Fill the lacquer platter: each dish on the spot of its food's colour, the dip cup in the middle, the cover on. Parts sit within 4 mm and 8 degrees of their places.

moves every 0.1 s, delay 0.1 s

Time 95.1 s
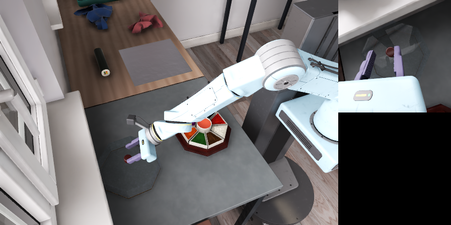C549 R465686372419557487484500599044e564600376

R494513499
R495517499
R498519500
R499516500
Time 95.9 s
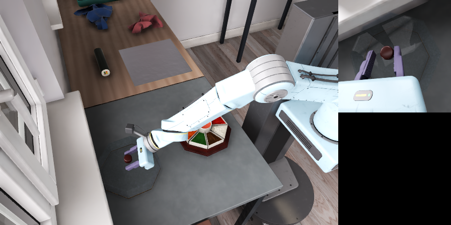C549 R463696371419557487484500599044e560608374

hold
R500500499500500500478
hold
hold
hold
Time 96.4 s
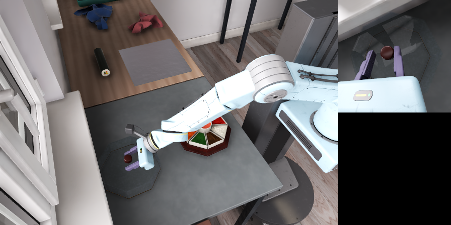C549 R463697371419557487484500599044e560608374

hold
hold
hold
hold
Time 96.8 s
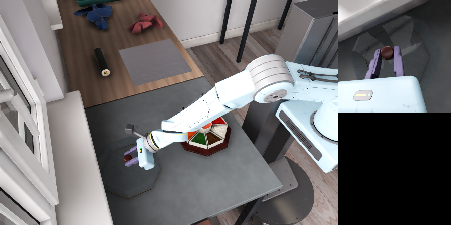C549 R463697371419557487484500599027e560608374

hold
hold
R500500500500500500490
hold
hold
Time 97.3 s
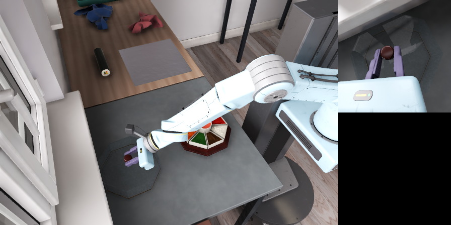C549 R463697371419557487484500599027e560608374

hold
R501498501
R502497501
R504497502
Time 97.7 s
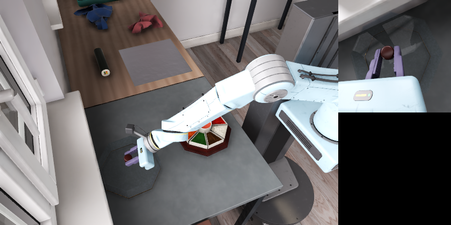C549 R463696372419558487484500599027e560608374

R506497502
R506493503
R507488503
R512480507e509478508
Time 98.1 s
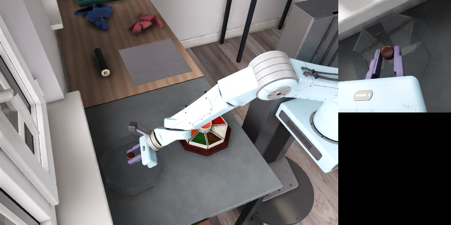C549 R466693373419557487484500599027e562604374

R519475512
R527472518
R534472522500499500500
R538475524
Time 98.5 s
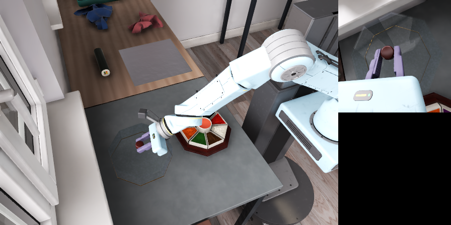C549 R477682379419557486483500599027e569589379

R539478526e522467518
R539486525e519473519
R539493525500499500500
R539497524
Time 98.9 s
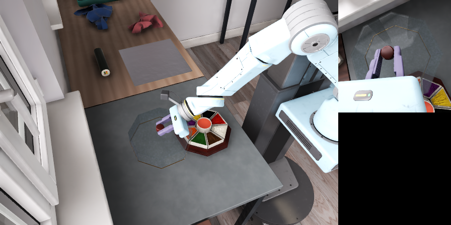C549 R495675390419557485482500598027e578577386

R539499525
R539501525
R539502526500499499500e508489520
R539505525e505492522
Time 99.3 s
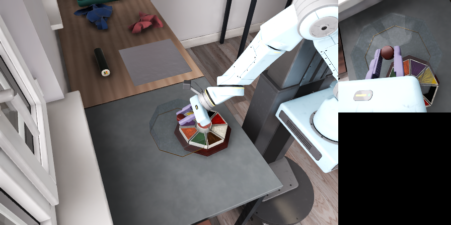C549 R512675401420557485481500598027e583571393

R538508525e502497520
R536513523
R532517521500499500500
R523519515
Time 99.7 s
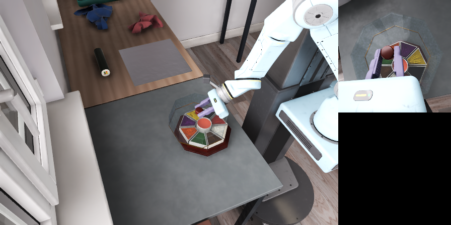C549 R528680411420557484480500598027e581572401

R516519510
R508515505
R502511502
R500507500
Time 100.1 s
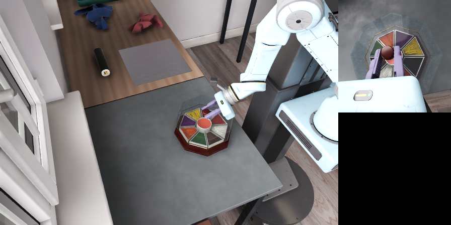C549 R532686413420557484480500598027e576578404

R500504499
hold
R500500500
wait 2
R499501500
R499503500
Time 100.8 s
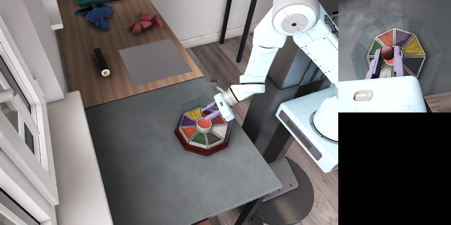C549 R532688413420557484480500598027e575579404

R499506500
R500509500
R500510500
R500509500e493509505
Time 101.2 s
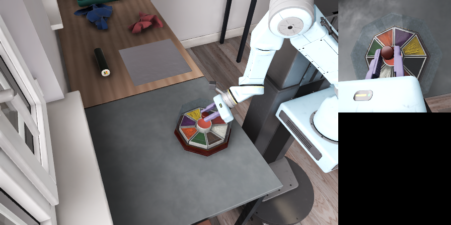C549 R532691413420558484480500598027e572582404

R500508500e495507505
R500506500
R500503500
R501501500
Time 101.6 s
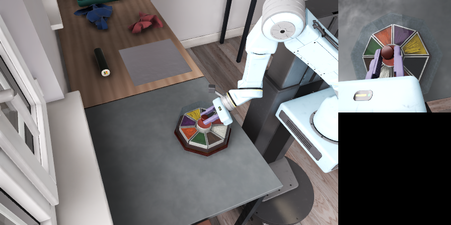C549 R532694413420557484480500598027e570585406

R501501500
hold
hold
R500500500500500499523
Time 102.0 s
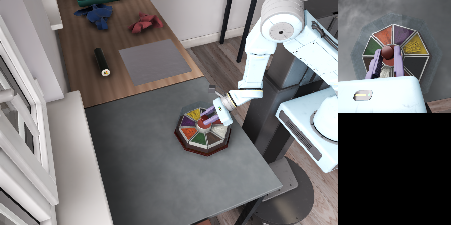C549 R532694413419557484480500598027e570585406

hold
R500500501
R499499502500500500518
R499495503
